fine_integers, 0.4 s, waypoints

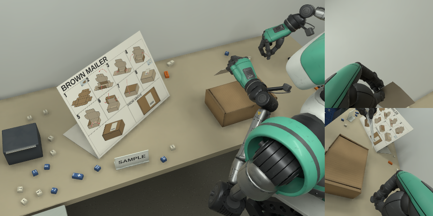R 455 -344 156, 4 5 -100, 61 79 6, 0, tips 12 45 122, 24 47 125, 5 54 126, -10 41 60, -22 40 55. L 444 -102 231, 78 -26 -58, -54 19 -82, 0, tips 15 -44 123, 23 -54 125, 6 -54 124, -10 -43 56, -22 -42 51. Base. Camera -182 806 1089, 53 -48 -70, -67 -74 0
45527,-34424,15648,10089,29517,920,0,1210,4529,12180,2415,4684,12452,498,5423,12593,-1037,4110,6038,-2165,4024,5453,44395,-10178,23087,-13845,19467,-9995,0,1481,-4364,12320,2297,-5352,12478,639,-5436,12434,-999,-4315,5611,-2180,-4163,5068,0,0,0

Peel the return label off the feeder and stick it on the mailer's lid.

45583,-34315,15663,10090,29524,902,0,1209,4628,12180,2552,4995,12545,463,5263,12511,-1055,4119,6051,-2124,4019,5451,44467,-10065,23099,-13855,19469,-10005,0,1689,-5687,11811,2095,-4372,12084,530,-4651,12039,-1010,-4338,5601,-2142,-4163,5062,-1864,-5230,-11
